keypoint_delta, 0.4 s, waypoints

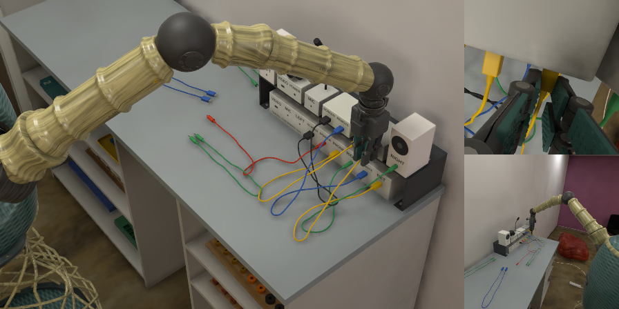R 284 1201 1265, 0 100 0, 62 0 -78, 13. Base. Camera 2202, -3 68 73, 100 4 0

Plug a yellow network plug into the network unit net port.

R499499499512500491495499512 B500500500
